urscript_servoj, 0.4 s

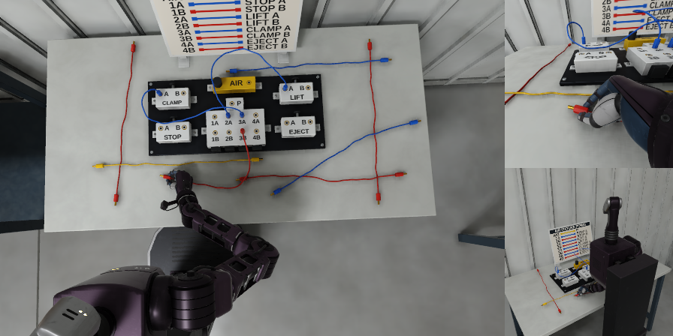R joints 6 33 -63 100 -32 -37 126, 370 -9 861, 21 65 -73, 95 -31 0, 3, tips 14 27 105, 13 48 105, 5 37 57, -8 33 51, -18 33 46. Torso joints 841. Base. Camera 255 -300 2113, 11 0 -99, -4 -100 -1
servoj([0.0973, 0.5739, -1.1019, 1.7506, -0.5600, -0.6509, 2.1988])
rq_move(244)
set_thumb([0.014, 0.027, 0.105])
set_index([0.013, 0.048, 0.105])
set_middle([0.005, 0.037, 0.057])
set_ring([-0.008, 0.033, 0.051])
set_little([-0.018, 0.033, 0.046])
set_torso([0.841])
set_base([0.000, 0.000, 0.0000])

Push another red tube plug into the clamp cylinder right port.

servoj([0.1325, 0.6067, -1.1144, 1.8285, -0.4794, -0.7054, 2.1445])
rq_move(255)
set_thumb([0.015, 0.050, 0.095])
set_index([0.018, 0.026, 0.095])
set_middle([0.005, 0.037, 0.054])
set_ring([-0.008, 0.034, 0.049])
set_little([-0.018, 0.034, 0.044])
set_base([0.000, 0.000, -0.0002])
